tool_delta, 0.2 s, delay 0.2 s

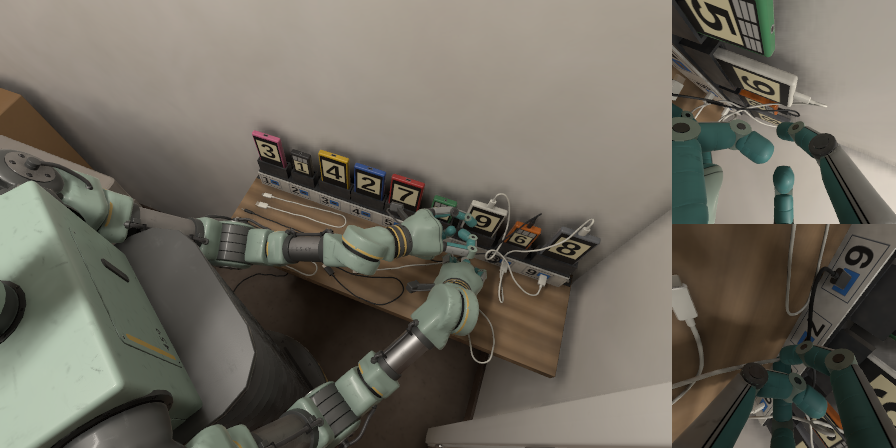R 241 857 342, 33 73 60, 37 -69 63, 10, tips 0 27 101, 5 1 140, -6 1 140. L 226 702 374, 91 26 33, -9 -66 75, 10, tips 0 0 146, 16 -10 108, -17 -10 109. Base. Camera 1705, -4 88 48, 100 5 0

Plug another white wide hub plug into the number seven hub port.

R500501502500500500502t500500500i486500491m513499492 L500500500500500500501t500499500i500500501m500500500 B500500500
